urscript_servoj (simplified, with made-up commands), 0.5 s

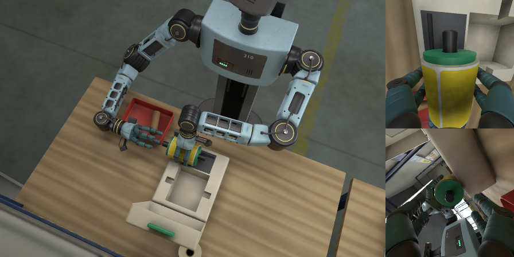R joints 16 43 -16 77 -45 89 -59, 452 -199 132, -3 100 0, -58 -2 -82, 85, tips 18 -51 131, 19 51 131, -19 50 131, -19 -51 131. L joints 81 4 -84 88 -109 94 83, 451 -68 131, 18 1 -98, 98 2 18, 77, tips 18 47 131, 19 -47 131, -19 -47 131, -19 47 131. Torso joints 677. Base. Camera 864 110 1315, -39 -15 -91, -38 92 2
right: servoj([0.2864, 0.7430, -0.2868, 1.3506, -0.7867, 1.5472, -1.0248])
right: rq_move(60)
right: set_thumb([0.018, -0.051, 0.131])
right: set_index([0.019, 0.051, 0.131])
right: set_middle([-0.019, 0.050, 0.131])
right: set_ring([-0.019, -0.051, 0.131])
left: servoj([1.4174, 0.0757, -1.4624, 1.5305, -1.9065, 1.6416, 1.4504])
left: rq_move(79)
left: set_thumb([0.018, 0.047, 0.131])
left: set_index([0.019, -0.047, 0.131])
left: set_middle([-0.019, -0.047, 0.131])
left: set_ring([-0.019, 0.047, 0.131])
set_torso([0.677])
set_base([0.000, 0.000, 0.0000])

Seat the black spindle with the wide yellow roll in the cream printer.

right: servoj([0.3120, 0.7829, -0.2648, 1.3914, -0.8220, 1.5254, -1.0498])
right: rq_move(61)
right: set_middle([-0.019, 0.051, 0.131])
right: set_ring([-0.019, -0.052, 0.131])
left: servoj([1.4393, 0.0802, -1.4416, 1.5306, -1.8868, 1.6632, 1.4414])
left: rq_move(119)
left: set_thumb([0.018, 0.015, 0.126])
left: set_index([0.019, 0.001, 0.120])
left: set_middle([-0.019, 0.001, 0.119])
left: set_ring([-0.019, -0.001, 0.119])
set_base([0.000, 0.000, 0.0002])
